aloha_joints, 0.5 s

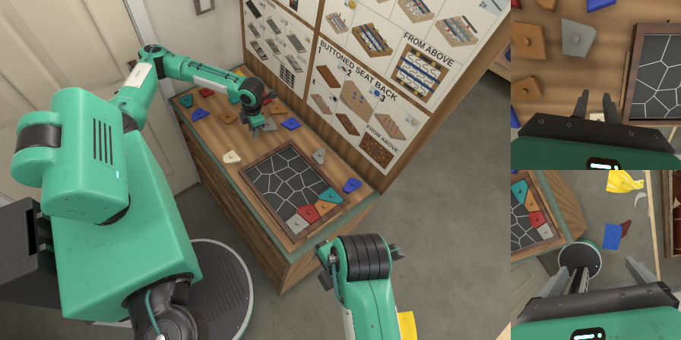R joints 93 66 -69 131 -73 106 -112, 403 -287 297, 0 0 -100, 0 -100 0, 110. L joints 66 63 -74 117 78 -90 51, 497 316 93, 0 -1 -100, -3 -100 1, 27. Torso joints 661. Base. Camera 215 -320 965, 21 47 -86, 90 -44 -2
[1.151, 1.105, -1.284, 2.048, 1.365, -1.566, 0.888, 0.25, 1.621, 1.154, -1.212, 2.294, -1.280, 1.854, -1.956, 1.00, 0.661, 0.000, 0.000, 0.000]

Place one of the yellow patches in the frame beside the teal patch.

[1.140, 1.334, -1.279, 1.867, 1.440, -1.471, 0.414, 0.25, 1.621, 1.153, -1.213, 2.294, -1.281, 1.855, -1.955, 1.00, 0.662, 0.000, 0.000, 0.000]
